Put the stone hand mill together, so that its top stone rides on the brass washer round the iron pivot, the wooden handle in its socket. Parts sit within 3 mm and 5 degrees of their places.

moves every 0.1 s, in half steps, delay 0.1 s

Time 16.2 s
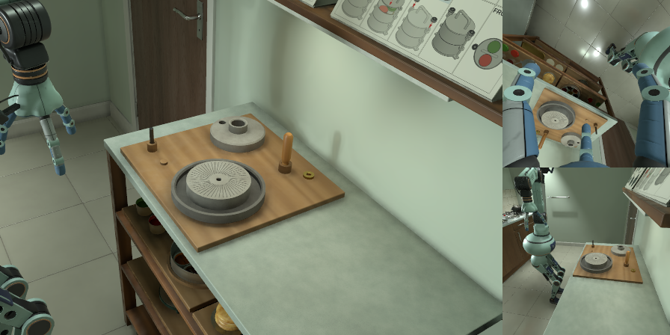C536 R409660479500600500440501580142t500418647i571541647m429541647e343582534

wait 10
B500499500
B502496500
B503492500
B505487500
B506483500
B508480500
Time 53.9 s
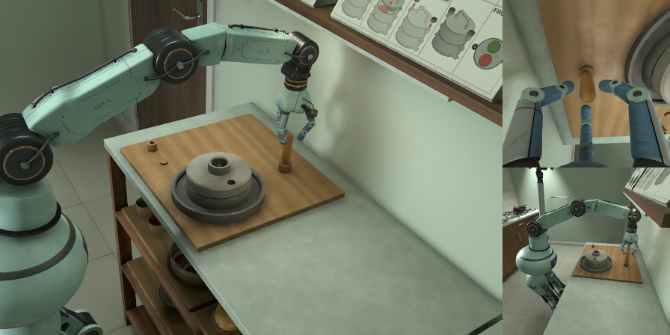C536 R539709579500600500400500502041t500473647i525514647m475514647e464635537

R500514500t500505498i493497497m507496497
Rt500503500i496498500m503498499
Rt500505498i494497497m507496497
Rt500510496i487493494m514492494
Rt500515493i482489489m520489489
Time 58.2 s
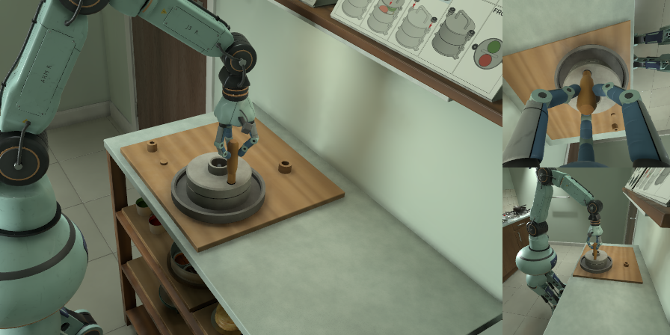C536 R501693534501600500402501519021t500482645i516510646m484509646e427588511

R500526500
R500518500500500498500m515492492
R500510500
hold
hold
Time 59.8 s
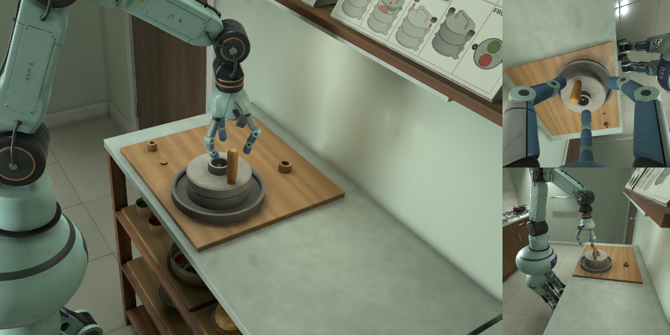C536 R498679518502600501402502519069t500458647i537521647m463521647e418583505

hold
hold
R500500500
hold
hold
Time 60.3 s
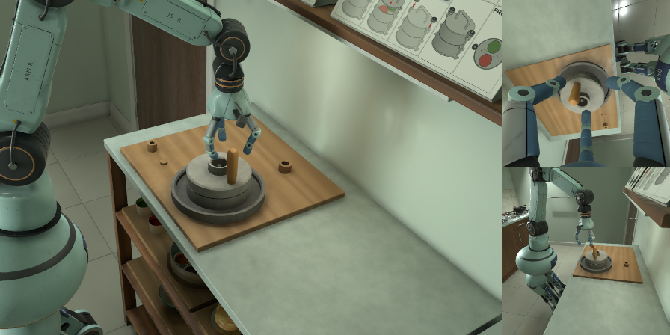C536 R498679517502600500402502519070t500457647i537521646m463522647e417583505

hold
hold
hold
hold
hold
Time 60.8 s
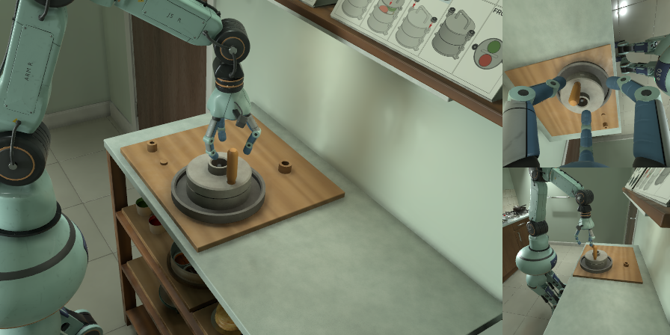C536 R498679517502600500402502519070t500457647i537521646m463522647e417583505

hold
hold
hold
hold
hold
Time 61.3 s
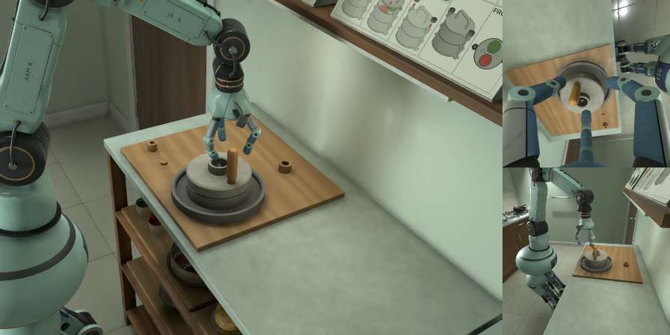C536 R498679517502600500402502519070t500457647i537521646m463522647e417583505

hold
hold
hold
hold
hold
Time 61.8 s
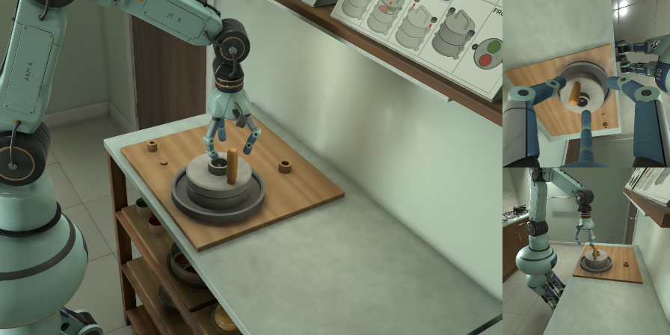C536 R498679517502600500402502519070t500457647i537521646m463522647e417583505

hold
hold
hold
hold
hold
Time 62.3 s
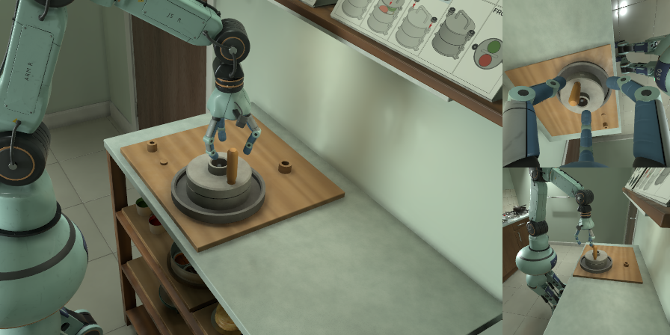C536 R498679517502600500402502519070t500457647i537521646m463522647e417583505

done
